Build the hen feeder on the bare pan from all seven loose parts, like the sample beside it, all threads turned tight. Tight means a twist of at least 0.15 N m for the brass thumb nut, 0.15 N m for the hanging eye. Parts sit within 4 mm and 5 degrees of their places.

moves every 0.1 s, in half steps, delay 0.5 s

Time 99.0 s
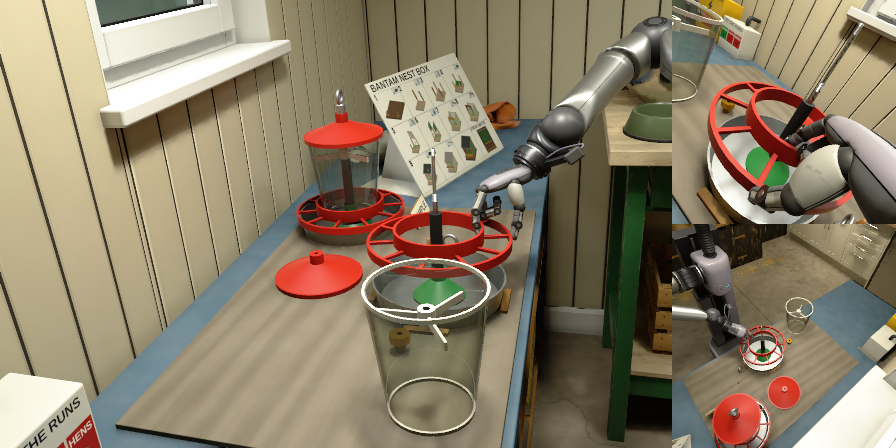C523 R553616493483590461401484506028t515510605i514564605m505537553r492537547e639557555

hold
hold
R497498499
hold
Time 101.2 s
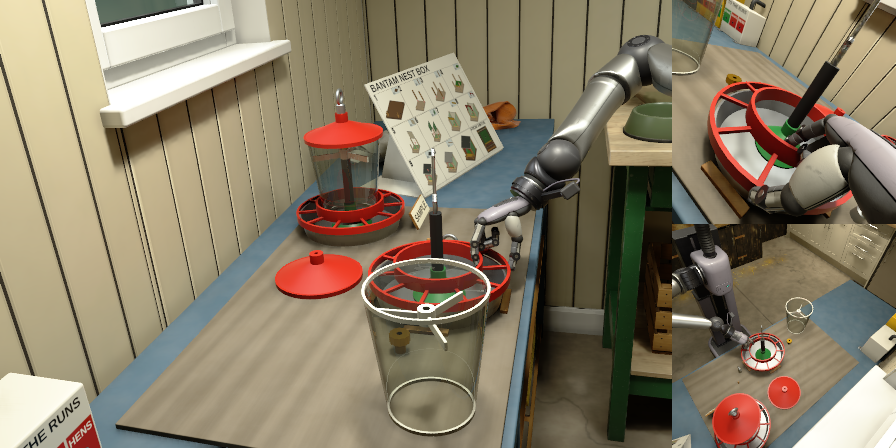C523 R553629494484591462401486506028t514510605i514564605m505537553r492537547e635563555

hold
Rt500515498i500485497
R499498498t500499500i500499500
Rt500498500i500501500
Rt500498500i501503500
Rt500497500i501504500
Rt500494500i500508500m500499502r500499502
Rt499494500i499509500m500500505r500498505
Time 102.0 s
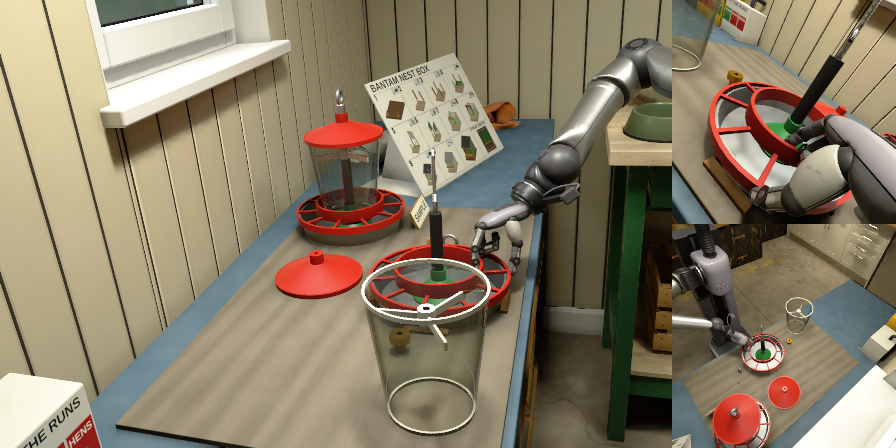C523 R553631493484591462401486506029t514510605i514564605m505537553r492537547e634564555

Rt499497500m500500505r500497505
Ri499503500m500500505r500498506
Rt499501500i499501500m500500505
Rr500500503
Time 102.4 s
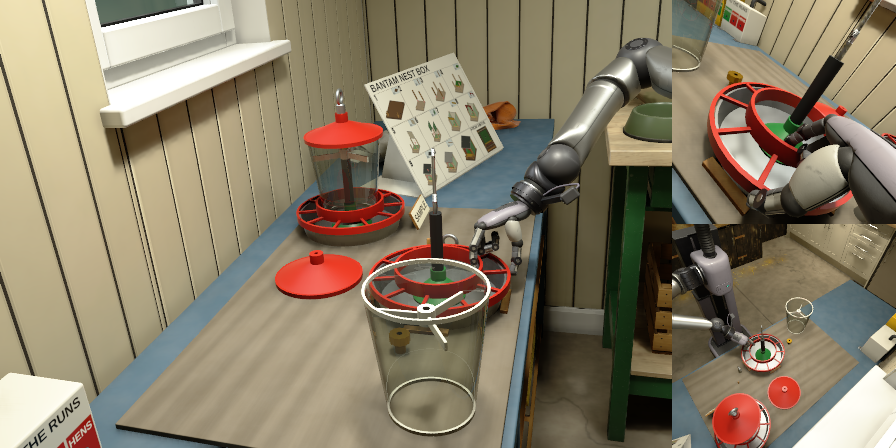C523 R553630493484591462401485506034t514506605i515568606m505537553r492537547e634564555

R502496499m500500503r500500502
R502484499
R501464497
R499436494
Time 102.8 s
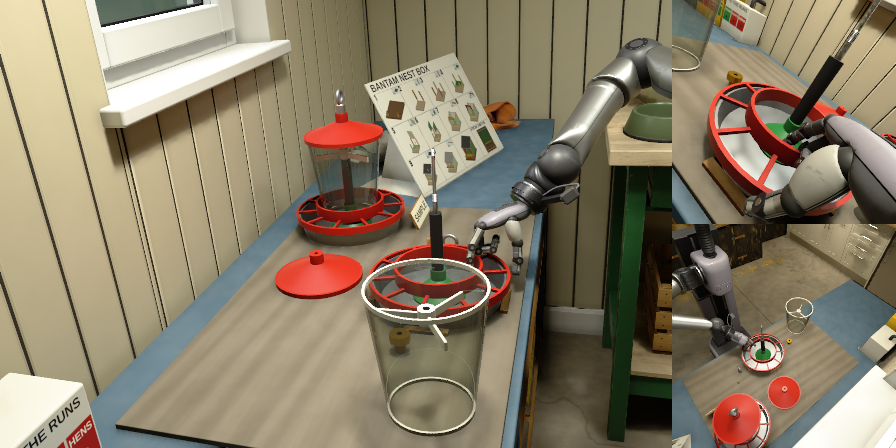C523 R553630493484591462401485506042t513502605i514575606m505537559r492534553e634564555

R496410489500498500500e514446492
R491386480501496497500e506426483
R484368468501492495500e499410473
R477352456501490493500e487402461
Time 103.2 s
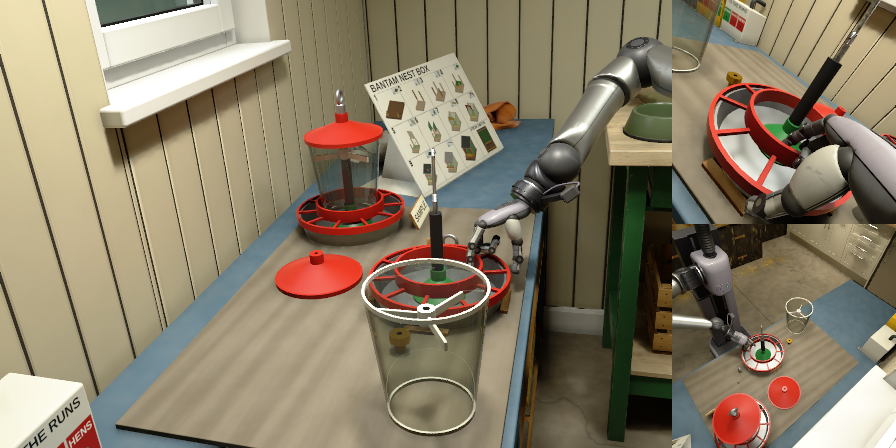C523 R553629494484591462401485506041t512502605i513576606m505537562r492534555e634564556

R471346450501488493500e485408458
R467350438499488494500
R459362424498486492500
R450392404498486492500
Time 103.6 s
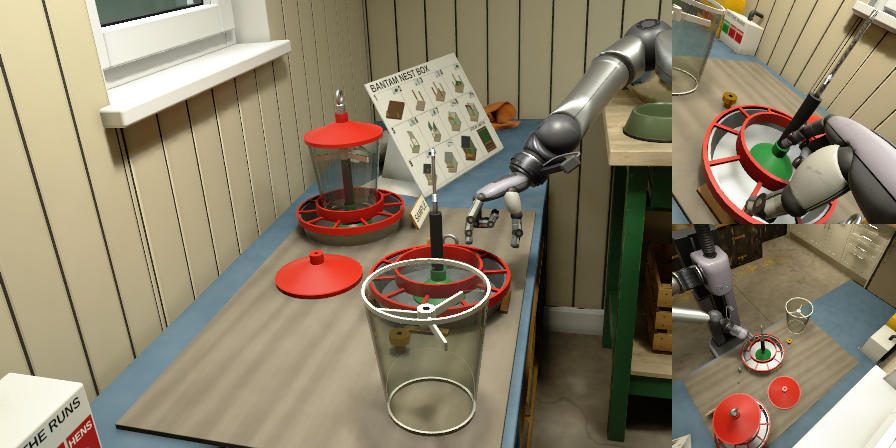C523 R552615492485591462401486505041t512502605i513576606m505537562r492534555e636556554

R437434386500486491500
R428478373500488491500
R426512370498488492500
R426530370499490494500
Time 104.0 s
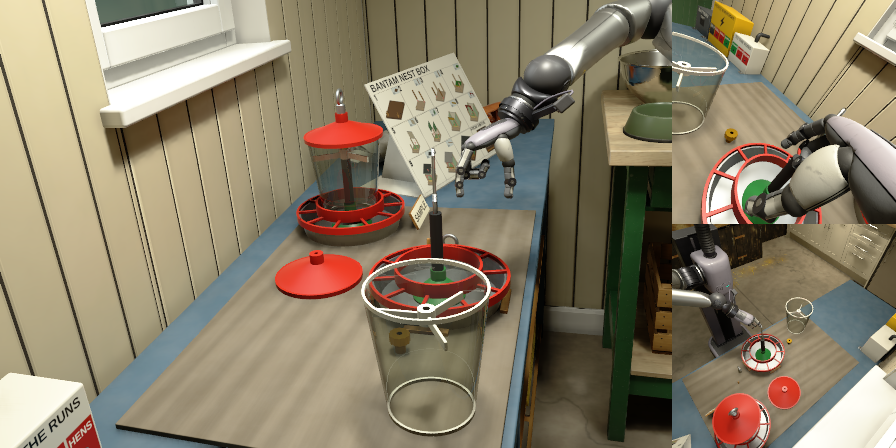C523 R547590484491592461401489499041t512502605i513576606m505537562r492534555e634541548

R427540371499490494500
R427542376500490496500
R428542378500490496500
R436536392498492497500
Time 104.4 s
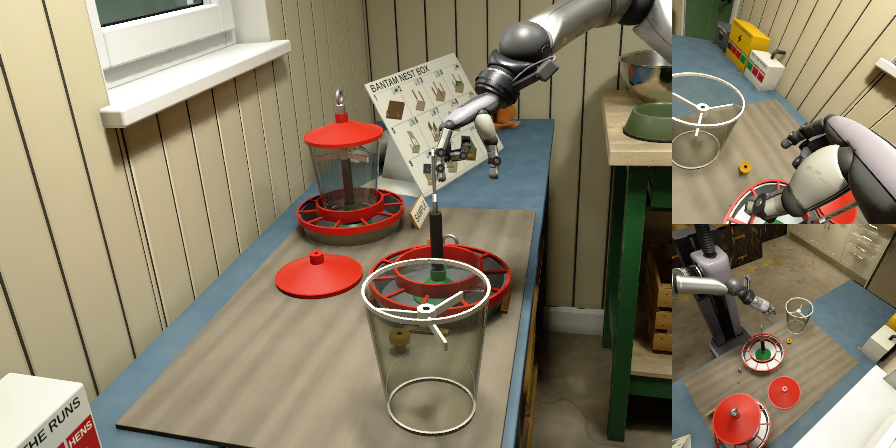C523 R537580466499592461401495491041t512502605i513576606m505537562r492534555e620533537

R449530411498494497500e442538418
R466520441499496498500
R482510469
hold
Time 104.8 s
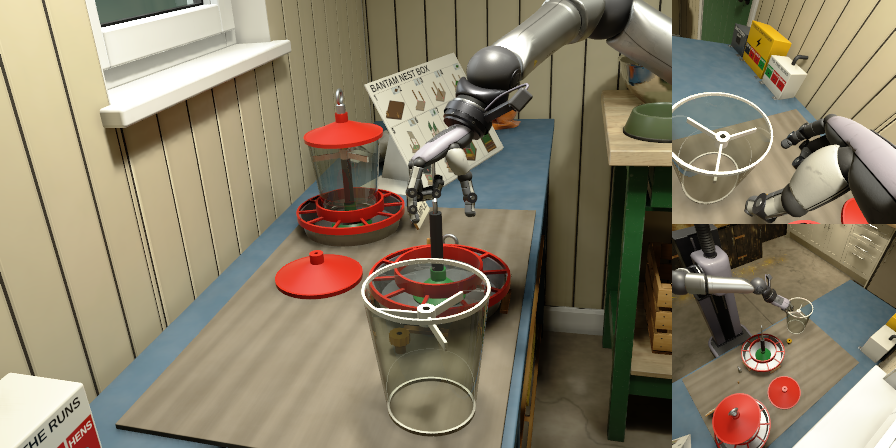C523 R525586446505592461401498485041t512502605i513576606m505537562r492534555e602535521

hold
hold
hold
hold
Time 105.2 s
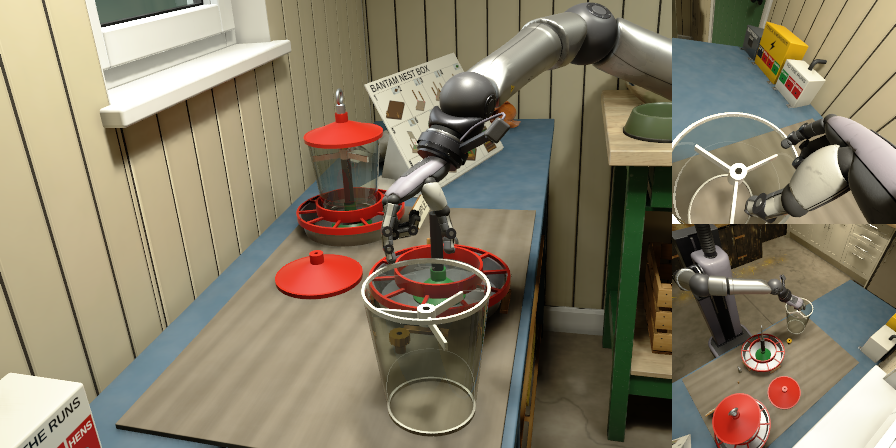C523 R517590432508592461402501481041t512502605i513576606m505537562r492534555e591541507

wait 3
R502510496t500503500i500496500
R504520491
R504528486
R504530484t500503500i500496500
R504530484i500496500
R505532485t500503500i500496500
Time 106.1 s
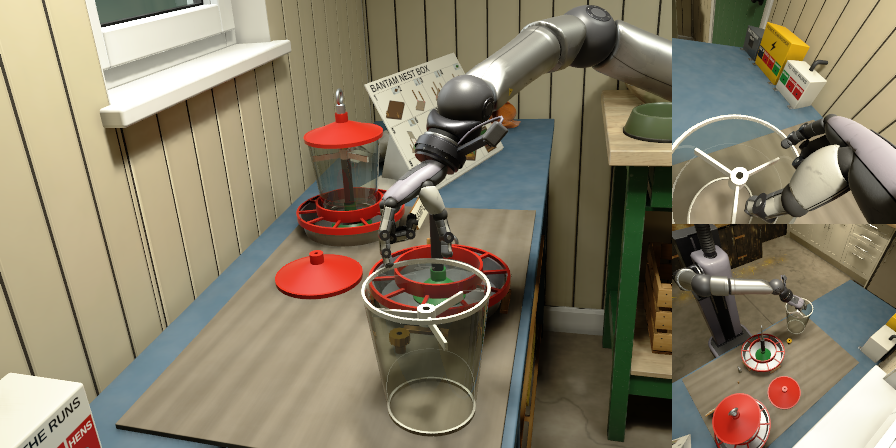C523 R516591431508592461402500481041t512502605i513576606m505537562r492534555e590542505

R505532485t500503500i499496500
R505532485t500503500i499495500
R503530485t500503500i500495500
R503530485t500504500i500495500
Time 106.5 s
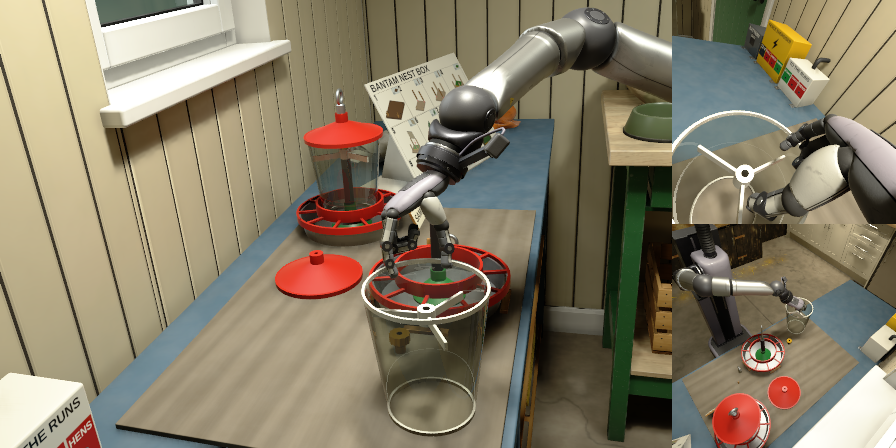C523 R517594429508592460402500481036t512505605i513572606m505537562r492534555e589543504

R503530485t500504500i500494500
R504528486t500504500i500494500
R503520489t500505500i500494500
R503510494t500505500i500493500
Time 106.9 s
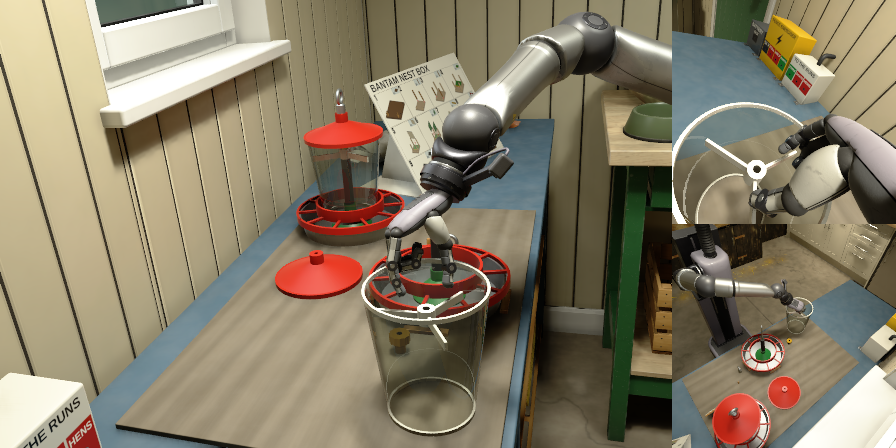C523 R517600427508592461402500481030t512509605i512566606m505537562r492534555e588544502

Rt500505500i500493500
Rt500505500i501493500
Rt500506500i500498500
Rt500506499i500500499
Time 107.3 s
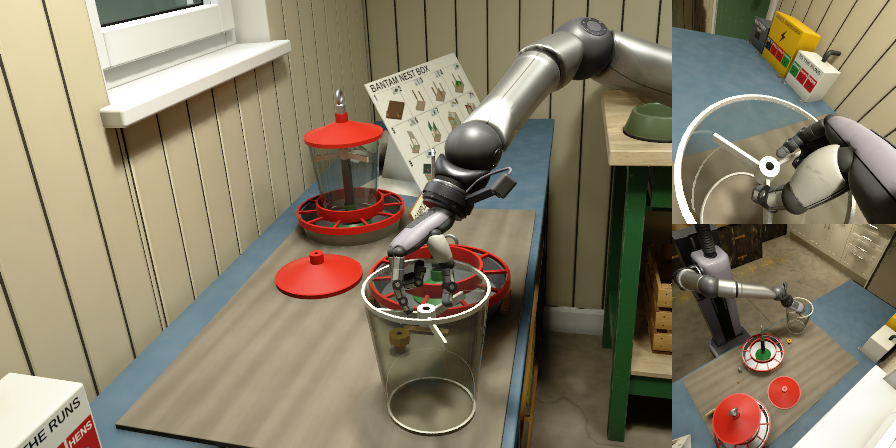C523 R518605425508592461402500481023t513513605i512560606m505537562r492534555e587546500

Rt500506499
R502496499t500504499i501493498
R500476500t501507498i502487497m500500498r500500498
R502452503t501508498i502486496m500500497e510480506
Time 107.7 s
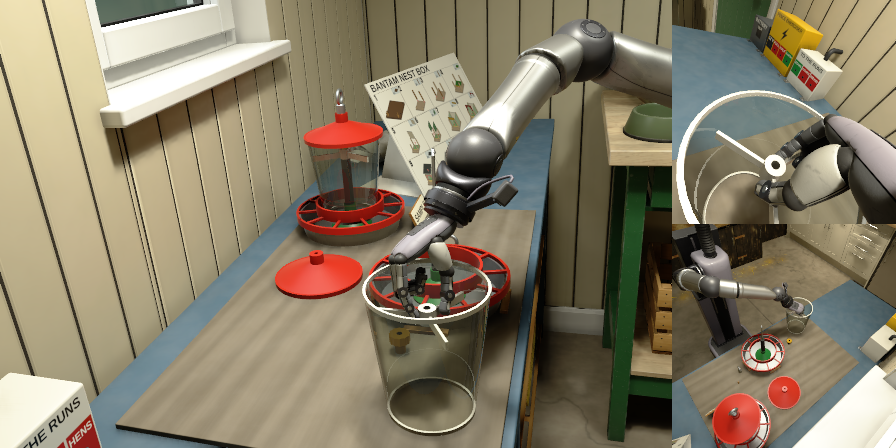C523 R518606424508592461402500481014t513518605i513553606m505537562r492534555e587546499

R504424516498504501500t501511497r500500497e521464516
R510406533500508500500i502489497m500500497
R512394549500514500500t502514496i502488496r500500498
R515388558500516500500t502516496i503485495m500500497r500500498
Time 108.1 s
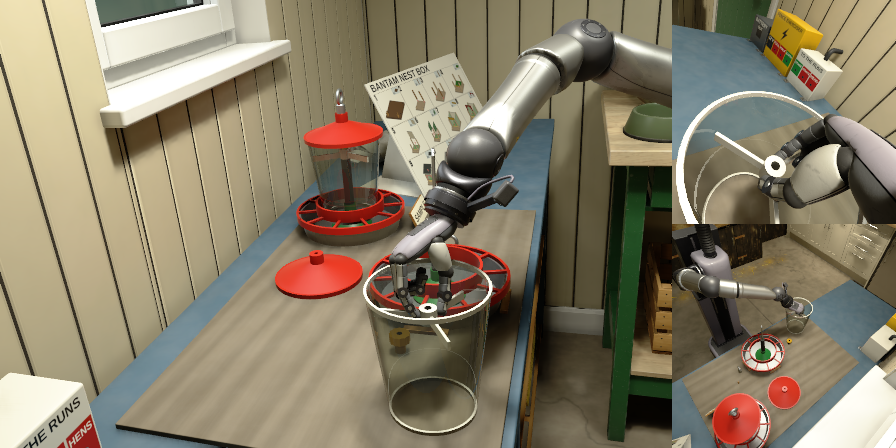C523 R518606424508592461402500481010t513523604i513553605m505537562r492534555e587546499

R513388564500518500500t502517495i503483493r500500498
R514388566500516500500t502519494i503481492m500500497r500500498
R514390566500516500500t503521493i503479491r500500498
R514390566500516500500m500500498r500500498
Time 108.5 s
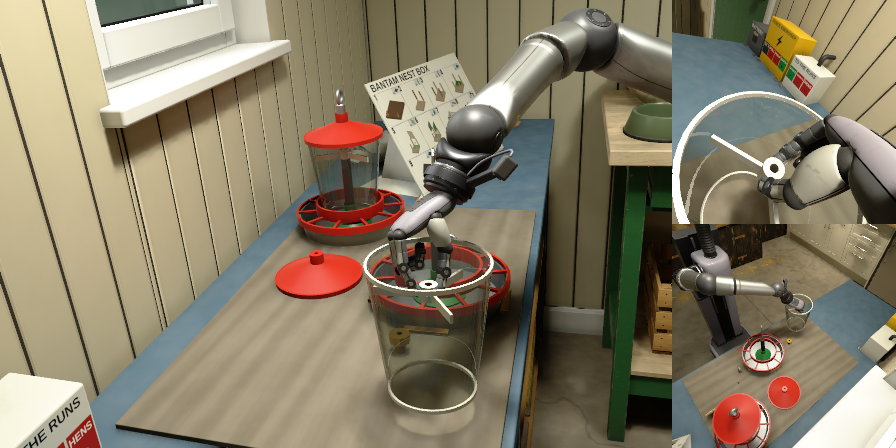C523 R518597426507591460402500482009t512522604i513550605m505537559r492534553e590541501

R514390566502518499500t504521493m500500498r500501498e546460524
R514390566502518499500e546462520
R514390566502518499500
R516390565500518500500
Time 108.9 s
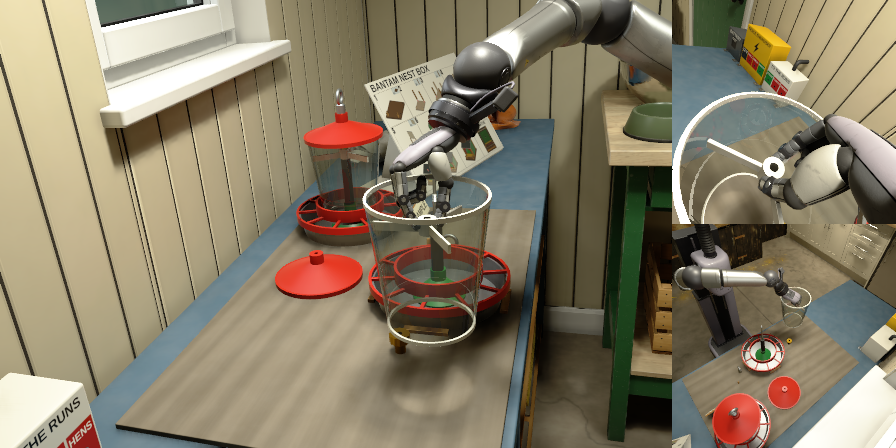C523 R520579436503591460400500492008t512522604i514550606m505537556r492534550e597533508

R515392567501518502500m500501499r500501499
R517394571501518502500
R516406581500518500500
R519422593500520500500
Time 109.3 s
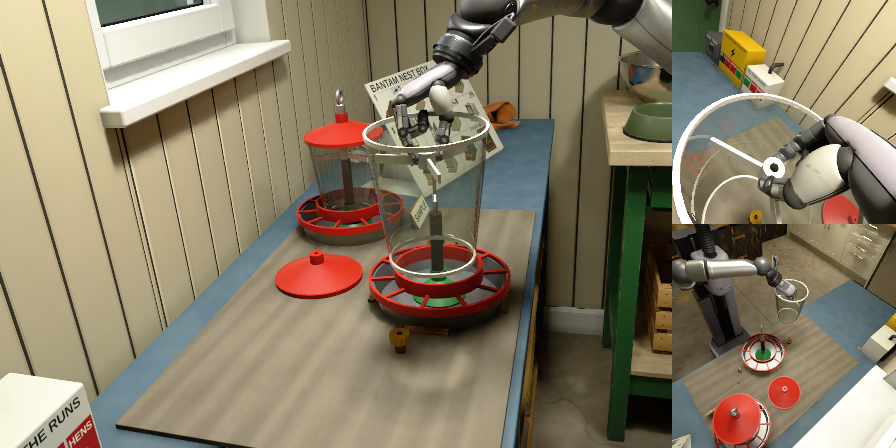C523 R521561447500592460400500502008t513523604i513550606m506537554r492534548e604527513

R521450605500520500500
R522474616500520500500
R523498621502518499500e548506556
R522518616502518499500
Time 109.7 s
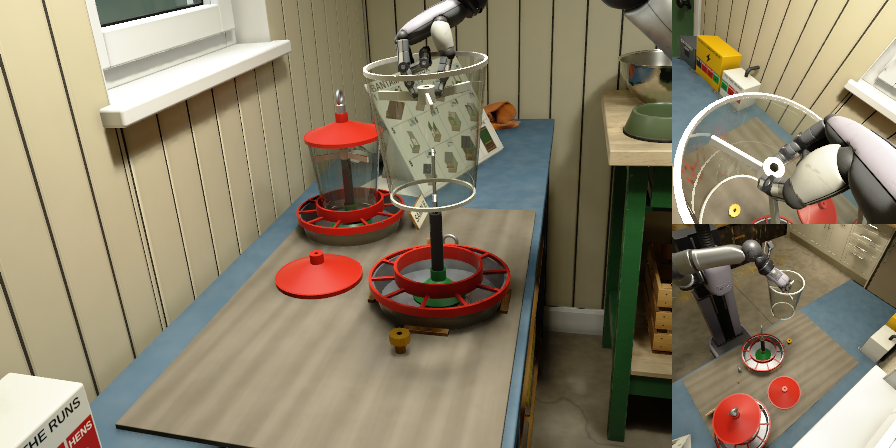C523 R524544459495592460401500512009t513523604i513550606m506538553r492535547e610523516

R519548593502514499500
R513576564500510500500
R506598535
R502608515
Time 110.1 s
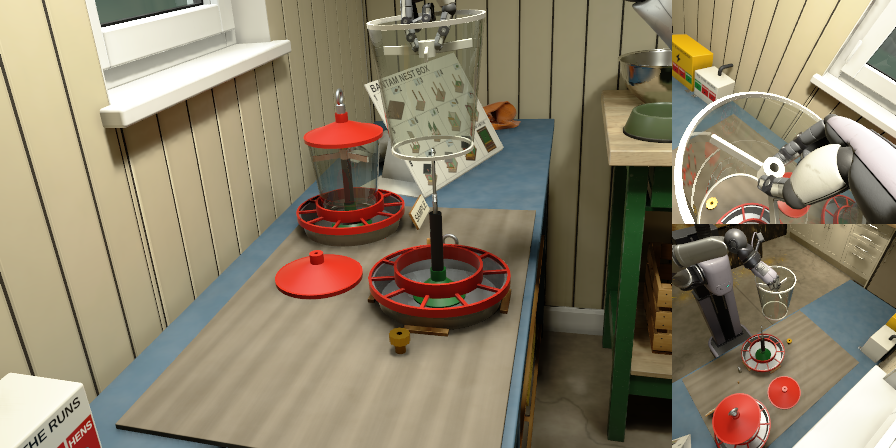C523 R526534475491591461403500522009t513523604i513550606m506538553r492536547e616522521

R501612502
R500610496
R501596495
R502576496
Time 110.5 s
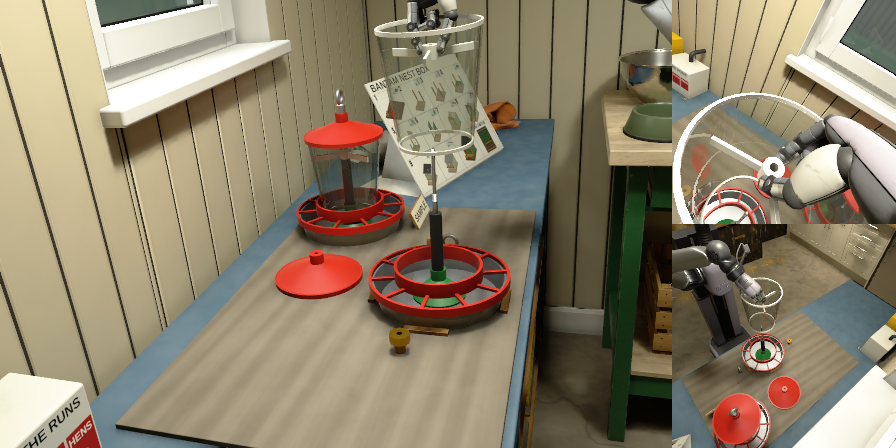C523 R530540492488592462405500531009t513523604i513550606m506538553r492536547e623525531

R501546497
hold
hold
hold
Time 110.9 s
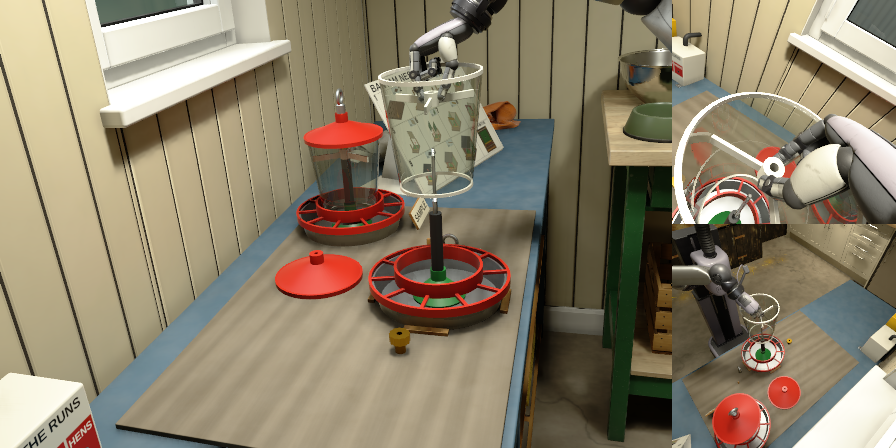C523 R530558494487592462405500532009t513523604i513550606m506538553r492536547e625530537

hold
hold
hold
R501496495
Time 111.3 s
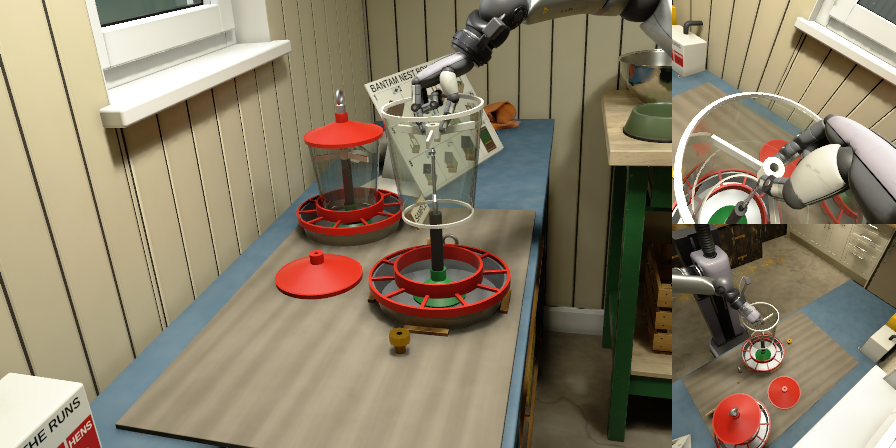C523 R530569494487592462405500532009t513523604i513550606m506538553r492536547e625532539

hold
hold
hold
hold
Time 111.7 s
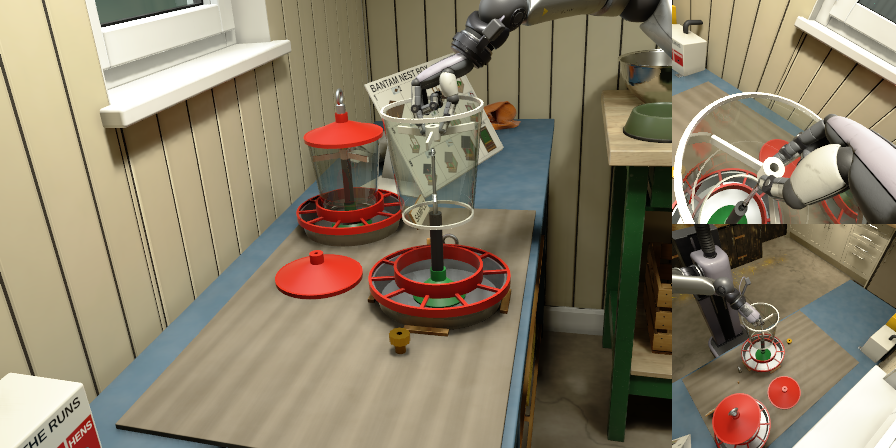C523 R530569494487592462405500532009t513523604i513550606m506538553r492536547e625532539

R501506497501500502500
R501516497502500503500
R501524497
R500528496
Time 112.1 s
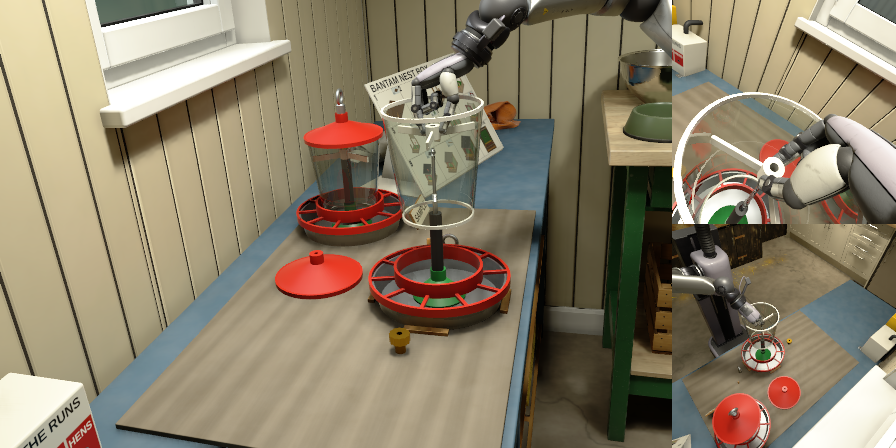C523 R530569494487592462405500532009t513523604i513550606m506538553r492536547e625532539

R501534497501500502500
R501542497
R501556497
R501566497e492508502
